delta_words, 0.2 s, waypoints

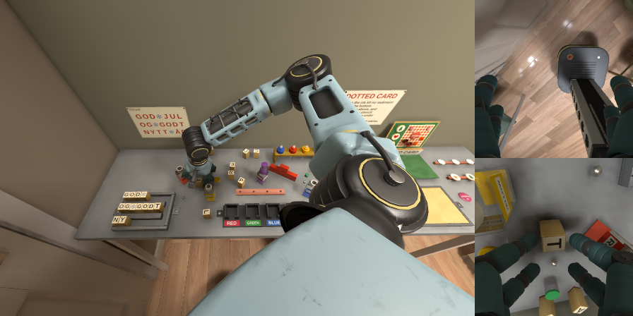R -138 559 382, -14 97 19, -98 -16 9, 31, tips 19 -24 131, 19 24 131, -19 24 131, -19 -24 131. L -344 304 -101, 0 100 0, 70 0 71, 112, tips 19 66 131, 19 -66 131, -19 -66 131, -19 66 131. Base. Head -46 50. Camera 601, 0 77 64, 100 0 0

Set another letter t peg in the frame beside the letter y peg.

R down 1 tipaway 0 close 2t500503500i500498500m500497500r500502500 L right 0 tipaway 0 B500500500
